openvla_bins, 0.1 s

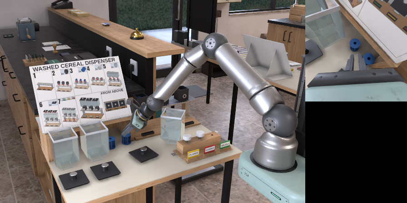R -130 145 1556, -64 64 44, 9 -50 86, 13. Base. Camera 809, 0 -93 -38

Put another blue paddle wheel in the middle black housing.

126 135 130 121 133 136 29 128 128 128
